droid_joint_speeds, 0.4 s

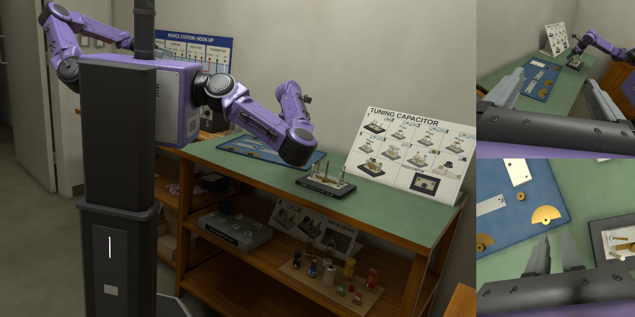R joints -47 56 -124 136 22 108 8, 377 -484 139, 41 -23 -88, -49 -87 0, 21. L joints 144 42 28 89 56 -82 102, 531 133 394, -3 -98 -19, -100 3 0, 94. Torso joints 755. Base. Camera -1029 -519 511, 93 17 -32, 21 -97 9

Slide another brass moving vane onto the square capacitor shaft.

[0.09, 1.10, -0.58, -0.13, 0.33, -0.44, 1.26, 0.61, 0.00, 0.00, 0.00, 0.00, 0.00, 0.00, -0.01, 0.00, 0.004, 0.000, 0.000, 0.000]
